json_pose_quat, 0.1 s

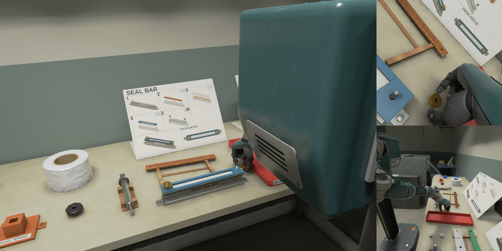R 530 -135 17, -1 2 -100, 95 32 0, 20, tips 15 22 125, 15 71 126, 7 44 71, -10 40 63, -22 40 56. Camera -214 289 526, 89 -27 -37, -31 -95 -5
{"arm": {"position": [0.530, -0.135, 0.017], "rotation": [0.008, -0.582, -0.813, -0.005], "gripper": 0.020, "thumb": [0.015, 0.022, 0.125], "index": [0.015, 0.071, 0.126], "middle": [0.007, 0.044, 0.071], "ring": [-0.010, 0.040, 0.063], "little": [-0.022, 0.040, 0.056]}}

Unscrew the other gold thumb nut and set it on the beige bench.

{"arm": {"position": [0.530, -0.135, 0.041], "middle": [0.007, 0.044, 0.073], "ring": [-0.010, 0.040, 0.065], "little": [-0.021, 0.040, 0.057]}}
